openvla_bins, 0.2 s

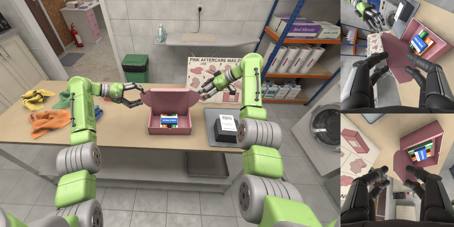R 180 -120 773, -57 30 77, -48 64 -60, 37, tips 18 -27 147, 18 27 147, -18 26 146, -18 -26 147. L -148 -85 719, 85 9 52, -31 88 35, 39, tips 18 27 147, 18 -27 147, -18 -28 147, -18 27 147. Base. Head 0 46. Camera 1514, 0 -69 -72

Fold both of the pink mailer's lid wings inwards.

128 128 128 128 128 128 77 128 128 128 128 128 128 128 128 128 128 128 128 120 126 130 148 129 151 78 128 128 128 128 128 128 128 129 128 128 128 128 128 128 128 128 128
